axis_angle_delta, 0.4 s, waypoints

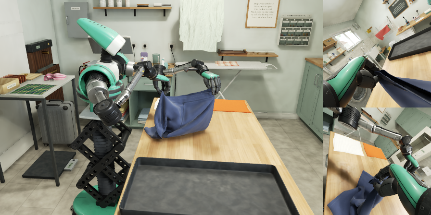R 369 -108 397, 10 11 -99, 66 74 15, 1, tips 16 45 121, 22 61 125, 4 60 126, -12 54 122, -27 56 109. L 661 -98 401, 24 -38 -89, -48 75 -45, 0, tips 17 -45 122, 22 -57 127, 4 -53 126, -13 -47 122, -28 -49 109. Base. Camera 490 -1561 879, -8 93 -37, 100 8 0

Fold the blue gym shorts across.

right position: -0.3 3.2 3.2; rotation: 0.75 -0.56 -0.35 1.3; gripper: 0.0; thumb: 0.3 2.1 -1.1; index: -0.1 -1.8 -0.7; middle: 0.1 -1.0 -0.4; ring: 0.0 0.0 0.0; little: 0.0 0.0 0.0
left position: 0.1 1.9 2.6; rotation: -0.02 -1.00 -0.07 0.4; thumb: 0.2 -2.4 -1.2; index: -0.3 2.3 -1.0; middle: 0.1 0.9 -0.5; little: 0.0 0.0 0.0
base: 0.0 0.0 0.0
